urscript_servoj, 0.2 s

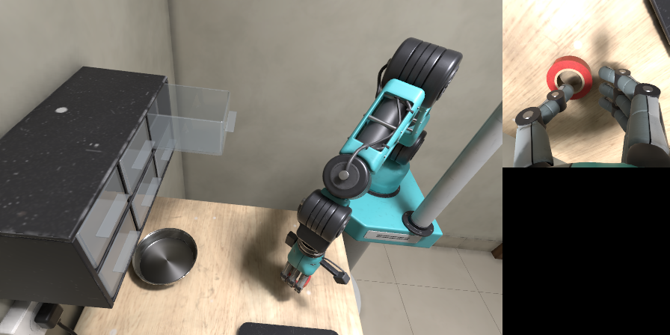R joints -52 37 102 -1 41 0, 320 385 54, -1 1 -100, 61 79 0, 27, tips 0 -22 122, 19 20 123, 0 20 123, -19 20 123. Camera 477 708 679, -3 -73 -68, -99 -5 10
servoj([-0.9037, 0.6404, 1.7850, -0.0105, 0.7156, -0.0083])
rq_move(190)
set_thumb([0.000, -0.022, 0.122])
set_index([0.019, 0.020, 0.123])
set_middle([0.000, 0.020, 0.123])
set_ring([-0.019, 0.020, 0.123])

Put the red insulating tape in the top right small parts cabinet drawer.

servoj([-0.9000, 0.6461, 1.7860, -0.0093, 0.7093, -0.0115])
rq_move(189)
set_middle([0.000, 0.020, 0.124])
set_ring([-0.019, 0.020, 0.124])
